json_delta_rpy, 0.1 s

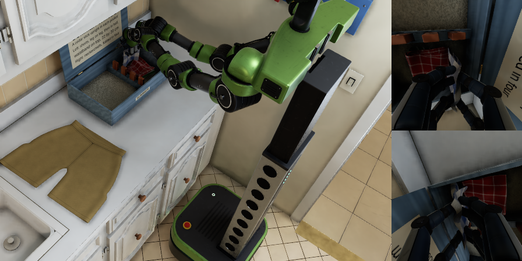R 815 -138 144, 29 -4 -96, -94 15 -29, 1, tips 0 -8 143, 12 10 145, -12 8 145. L 818 -64 143, 27 -14 -95, 95 -8 29, 0, tips 0 8 143, 12 -9 145, -12 -9 145. Base. Camera -259 1169 1539, 28 -58 -77, -79 -59 15

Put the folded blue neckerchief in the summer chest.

{"right": {"position": {"x": -5.8, "y": -0.5, "z": -2.7}}, "left": {"position": {"x": -5.4, "y": 0.2, "z": -2.6}}}
